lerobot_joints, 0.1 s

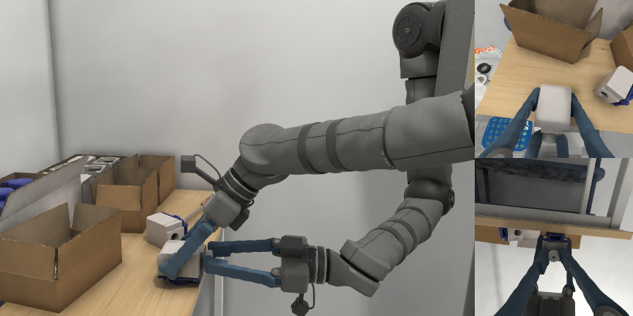R joints -4 -8 -19 89 62 63 -118, 558 -203 47, 83 -56 0, 54 80 -26, 22. L joints 70 -10 -100 60 -152 57 41, 614 -240 40, 51 -34 -79, -56 -83 0, 54. Camera 852 421 389, -46 -86 -23, -88 47 2
{"right_j1.pos": -4.5, "right_j2.pos": -8.1, "right_j3.pos": -19.5, "right_j4.pos": 88.7, "right_j5.pos": 61.6, "right_j6.pos": 62.5, "right_j7.pos": -118.5, "right_grip.pos": 17, "left_j1.pos": 70.0, "left_j2.pos": -10.4, "left_j3.pos": -100.2, "left_j4.pos": 60.2, "left_j5.pos": -151.5, "left_j6.pos": 57.2, "left_j7.pos": 40.7, "left_grip.pos": 44}

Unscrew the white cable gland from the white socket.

{"right_j1.pos": -4.5, "right_j2.pos": -8.1, "right_j3.pos": -19.5, "right_j4.pos": 88.7, "right_j5.pos": 61.6, "right_j6.pos": 62.6, "right_j7.pos": -118.5, "right_grip.pos": 26, "left_j1.pos": 70.0, "left_j2.pos": -10.5, "left_j3.pos": -100.2, "left_j4.pos": 60.1, "left_j5.pos": -151.5, "left_j6.pos": 57.2, "left_j7.pos": 40.6, "left_grip.pos": 35}
